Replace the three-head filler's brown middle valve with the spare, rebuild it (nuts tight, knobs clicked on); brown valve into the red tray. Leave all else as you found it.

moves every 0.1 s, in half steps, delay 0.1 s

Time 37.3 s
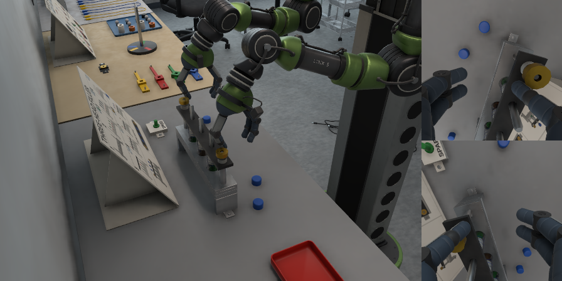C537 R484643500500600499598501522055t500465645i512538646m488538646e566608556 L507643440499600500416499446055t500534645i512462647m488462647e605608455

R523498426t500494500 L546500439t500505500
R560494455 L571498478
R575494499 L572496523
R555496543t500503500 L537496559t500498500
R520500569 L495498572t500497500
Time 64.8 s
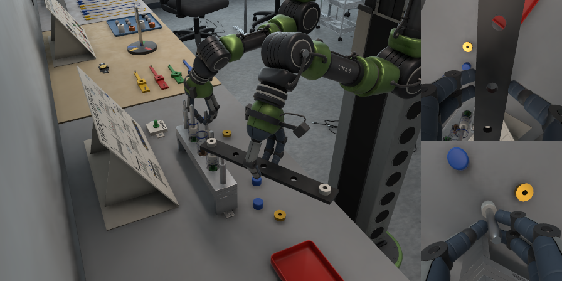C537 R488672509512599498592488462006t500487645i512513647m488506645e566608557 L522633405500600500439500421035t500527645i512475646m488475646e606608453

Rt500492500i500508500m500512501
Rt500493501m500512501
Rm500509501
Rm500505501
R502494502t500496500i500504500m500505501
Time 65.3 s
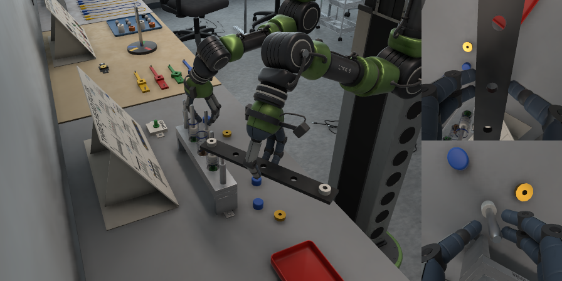C537 R488672509512599498592488462024t500479645i512521647m488519646e566608557 L522633405500600500439500421035t500527645i512475646m488475646e606608453

R502472502t500490500i500509500m500510500
R502446502
R500410498
R501382494t500498500m500503500
R501366478500498502500
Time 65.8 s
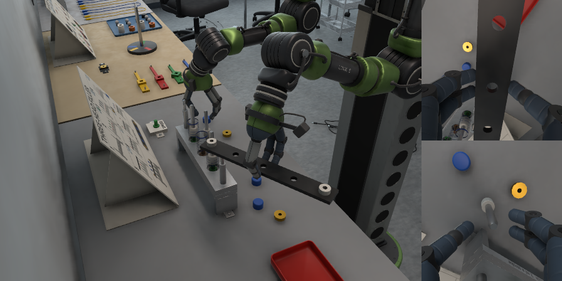C537 R488664509512599498592488462043t500469645i512529647m488529646e566608557 L522633405500600500439500421035t500527645i512475646m488475646e606608453

R501362460500496502500
R502370434500492504500
R501382413500490504500
R501402391501488504500
R501420377501488506500
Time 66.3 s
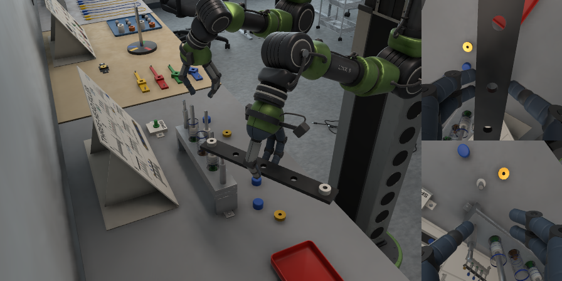C537 R488640499509600498593490466043t500469645i512530647m488530646e561608552 L522633405500600500439500421035t500527645i512475646m488475646e606608453

R501442365499486506500
R501464359499486508500
R501496359499486508500
R502530367499486508500
R501570393499488506500
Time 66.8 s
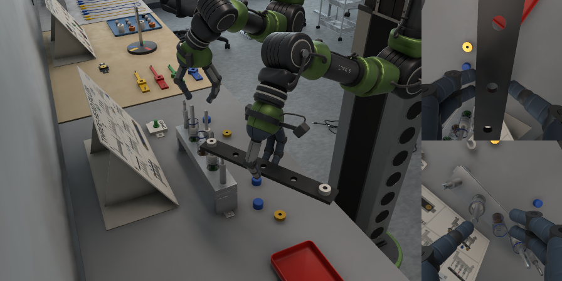C537 R487631474505600499596495474043t500469645i512530647m488530646e551605536 L522634405500600500439500421035t500527645i512475646m488475646e606608453

R501602424
R501624458 L502498502
R502628480498498502500
R502608496
R504580502
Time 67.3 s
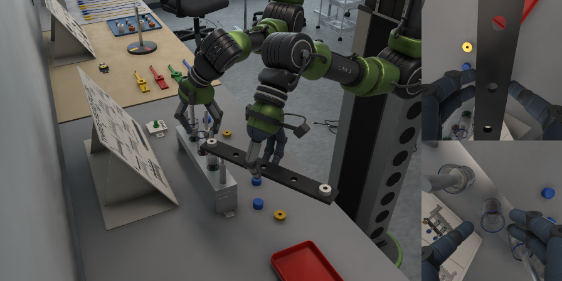C537 R487651461503600500598497478043t500469645i512530647m488530646e549602530 L522634405500600500439500421035t500527645i512475646m488475646e606608453

R501548504
hold
hold
hold
hold
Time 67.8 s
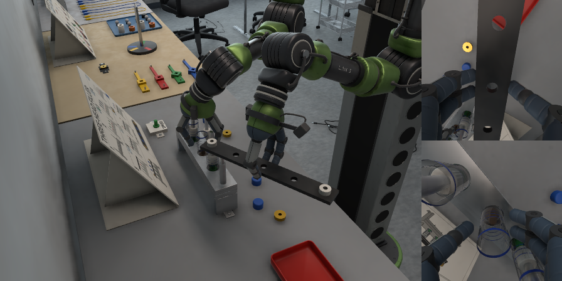C537 R487659461503600499598497478043t500469645i512530647m488530646e550603531 L522634405500600500439500421035t500527645i512475646m488475646e606608453

hold
Rt500505500i500494500m500495500
hold
Rt500505500m500495500
Rt500505500i500494500m500495500
Rt500505500i500494500m500495500
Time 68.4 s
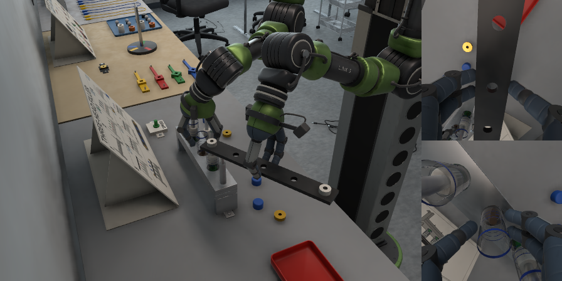C537 R487659461503600499598497478033t500474645i512524647m488525646e550603531 L522634405500600500439500421035t500527645i512475646m488475646e606608453

Rt500505500i500494500m500495500
Rt500505500i500498500m500495500
Rt500501500m500499500
Rt500504498i500496498m500498499
Rt500505498i500495498m500497499
Ri500494499m500496499
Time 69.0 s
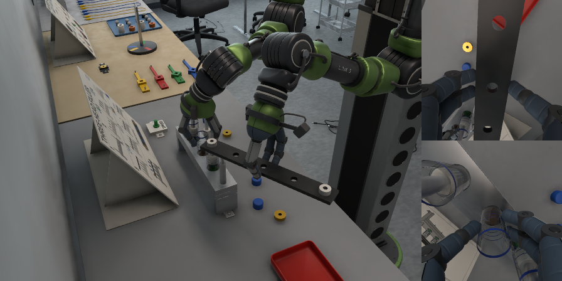C537 R487659461503600499598497478026t500478646i512520647m488521647e550603531 L522634405500600500439500421035t500527645i512475646m488475646e606608453

Ri500495499
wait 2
R500480502
R500462502
R500450500
R502452502
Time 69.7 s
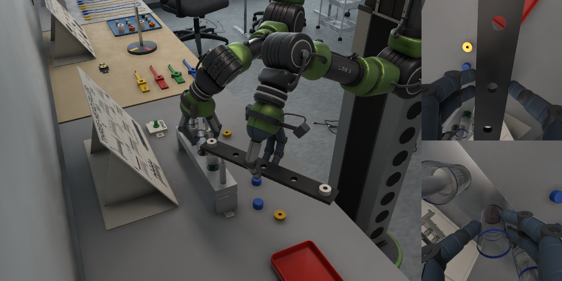C537 R487657461503600499598497478025t500478645i512520647m488520647e550603531 L522634405500600500439500421035t500527645i512475646m488475646e606608453

R502466502
hold
hold
hold
hold
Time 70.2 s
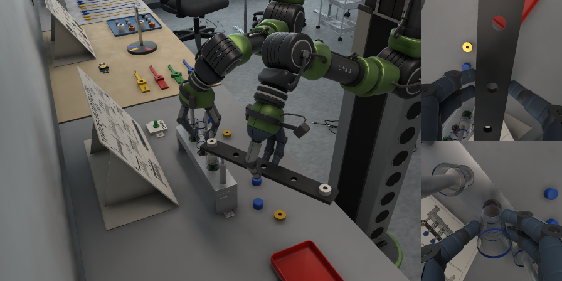C537 R487651461503600499598497478025t500478645i512520647m488520647e549603530 L522634405500600500439500421035t500527645i512475646m488475646e606608453

R512486503
R525476507500502500500
R558484521500506500500
R586502541500510498500
R599532565500514498500
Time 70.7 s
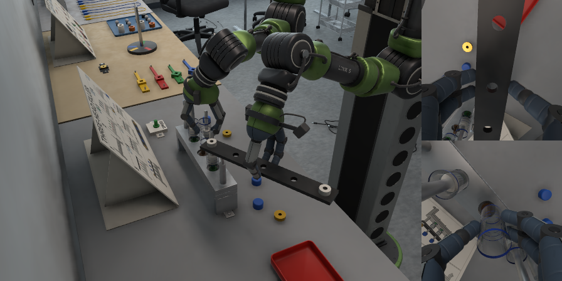C537 R491649462503600499597497477025t500478645i512520647m488520647e551603531 L522634405500600500439500421035t500527645i512475646m488475646e606608453

R592554584500516498500
R570574601500516498500 Li500511497
R547586613500516498500
R520592615500516498500
R501594609500514498500
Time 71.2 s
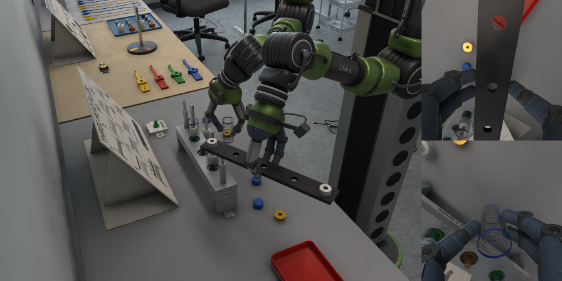C537 R505660479503600499595496468024t500478645i512520647m488520647e561608547 L522634405500600500439500421035t500527645i512475646m488475646e606608453

R491590586
R491580559500506500500
R494564534
R498546518
hold
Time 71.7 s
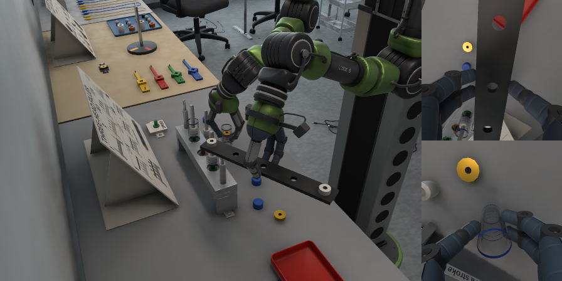C537 R504676492504600498593495462024t500478645i512520647m488520647e566608557 L522634405500600500439500421035t500527645i512475646m488475646e606608453

hold
R502504502
hold
hold
hold
hold
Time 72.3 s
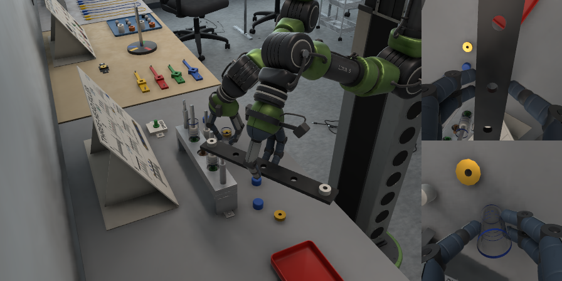C537 R504678493504600498592496462024t500478645i512520647m488520647e567608557 L522634405500600500439500421035t500527645i512475646m488475646e606608453

hold
R500498500t500502499i500497499m500498499
R500496500t500499500i500499500m500499500
Rt500499500i500502500m500502500
R502496502t500498500i500503500m500503500
R502496502t500497500i500505500m500505500
Rt500492500i500509500m500508500
Rt500494500
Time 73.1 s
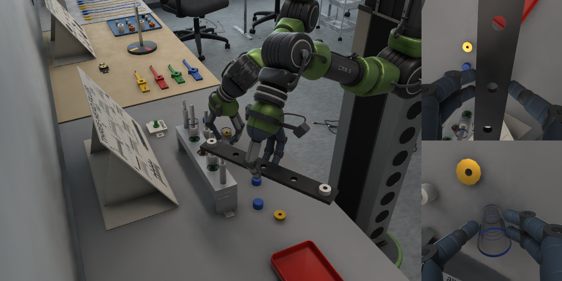C537 R504678493504600498592496462032t500475645i512524647m488524647e567608557 L522634405500600500439500421035t500527645i512475646m488475646e606608453

Rt500496500
hold
Rt500499500
R502494500t500504500i500494499m500495500
R502472500t500505500
R502446500t500505500i500494500m500495500
R502424498t500505500i500495500m500495500
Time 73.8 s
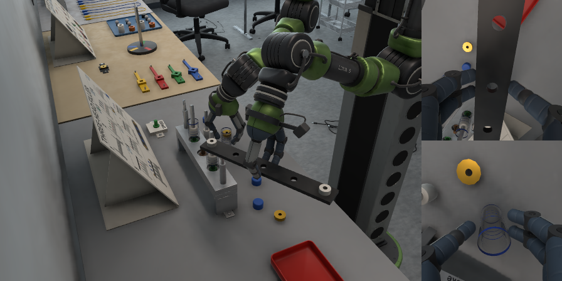C537 R504677493504600499592496462037t500472645i512526647m488526647e567608557 L522634405500600500439500421035t500527645i512475646m488475646e606608453

R505412493t500505500i500495500m500495500
R512410465498496500500t500505499i500496499m500496499
R516414433498492498500t500516494i500487496m500487496
R510424401498488498500t500505499i500496499m500496499
R497436379500486496500t500512496i500490497m500490497
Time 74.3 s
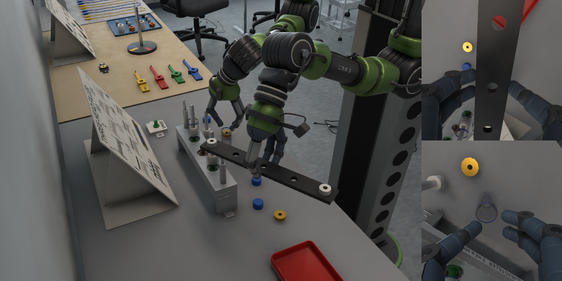C537 R505662489504600498593496464019t500482644i512518645m488518645e566608556 L522634405500600500439500421035t500527645i512475646m488475646e606608453

R469450373500484496500t500492503i500506502m500505502
R440462378500482496500m500506502
R414482397499482496500
R401500421499484496500
R413526451498488498500
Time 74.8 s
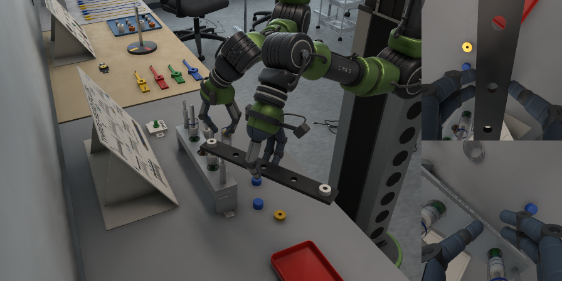C537 R499653466507600499596493473021t500480645i512519646m488519646e555605537 L522634405500600500439500421035t500527645i512475646m488475646e606608453

R439546474
R467556490
R486554498
R496536501
R500520502
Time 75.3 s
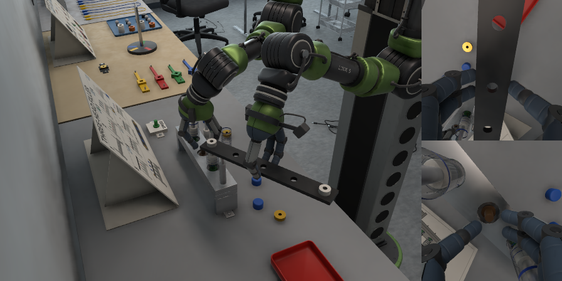C537 R487660459508600499597492479024t500479645i512520646m488520646e548602528 L522634405500600500439500421035t500527645i512475646m488475646e606608453

hold
hold
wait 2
Rt500504500i500496500m500496500
hold
Rt500504500i500496500m500495500
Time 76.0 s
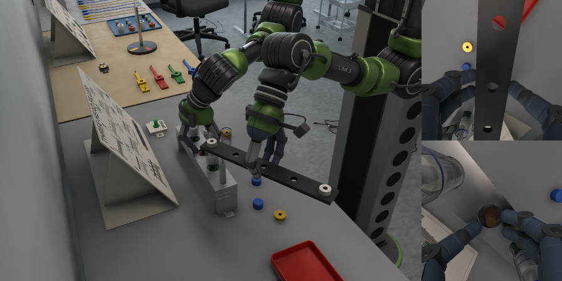C537 R487663459508600499597492479020t500481645i512518646m488518646e548602529 L522634405500600500439500421035t500527645i512475646m488475646e606608453

Rt500504500i500496500m500495500
Rt500504500i500496500m500495500
Rt500504500i500496500m500495500
Rt500504500i500495500m500495500
Rt500504500i500496500m500495500
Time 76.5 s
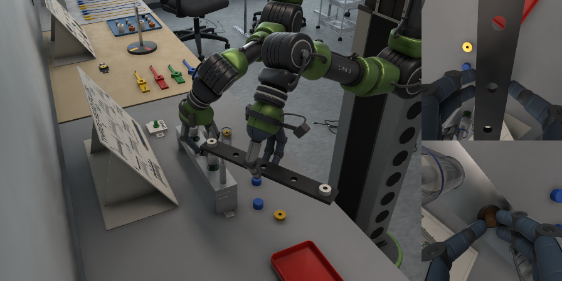C537 R487663459508600499597492479009t500486645i512513646m488512647e548602529 L522634405500600500439500421035t500527645i512475646m488475646e606608453

Rt500499500i500501500m500495500
Rt500501500i500499500m500498500
R500500502t500504499i500496499m500499499
Rt500505498i500495498m500499498
Rt500505498i500495498m500498499
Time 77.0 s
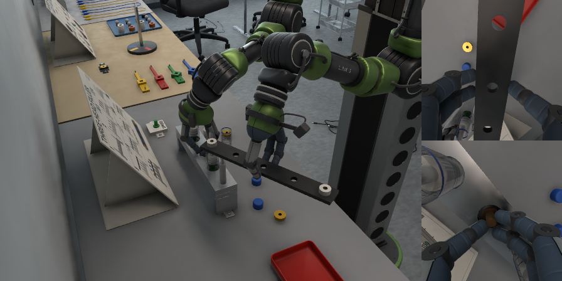C537 R487663459508600499597492479004t500488645i512512647m488506646e548602529 L522634405500600500439500421035t500527645i512475646m488475646e606608453

hold
Rt500503499i500494498
hold
hold
R502484502
R502472502
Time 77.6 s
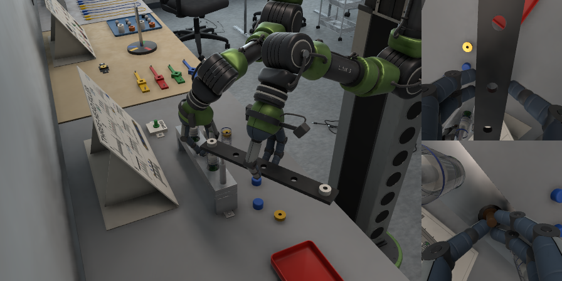C537 R487663459508600499597492479002t500489645i512512647m488505645e548602528 L522634405500600500439500421035t500527645i512475646m488475646e606608453

R502466502
R502468502
R502478502
R502486502
hold
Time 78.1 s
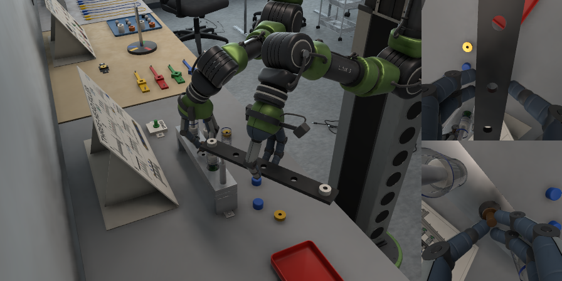C537 R487658459508600498597492479002t500489645i512512647m488505645e548602529 L522634405500600500439500421035t500527645i512475646m488475646e606608453

hold
hold
R509482505
R519470510500502500500
R550476522500510498500
R580496534500516498500
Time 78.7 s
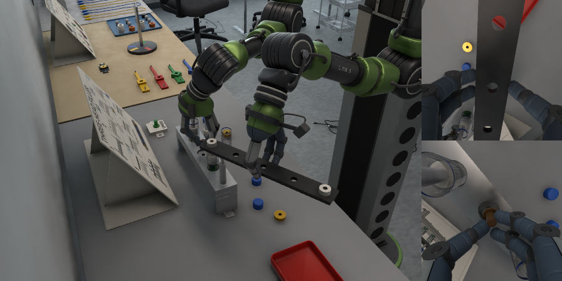C537 R488656460508600499597492478002t500489645i512512647m488505645e548602529 L522634405500600500439500421035t500527645i512475646m488475646e606608453

R603532545502520496500
R609560548502522498500
R601590545502520496500
R584606537502516498500
R559608527500512498500 Lt500489497i500511496
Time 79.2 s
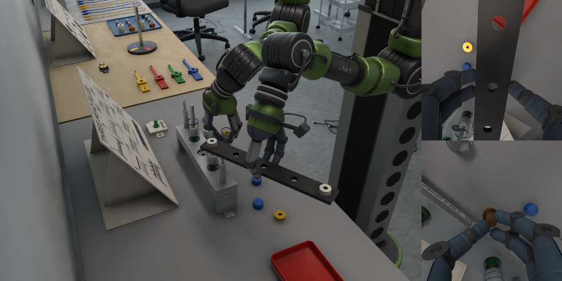C537 R506664467509600498594491466002t500489645i512512647m488505645e558606540 L522634405500600500439500421035t500527645i512475646m488475646e606608453

R536598517
R519574510
R509550505
R504528502
R502514502500500500500
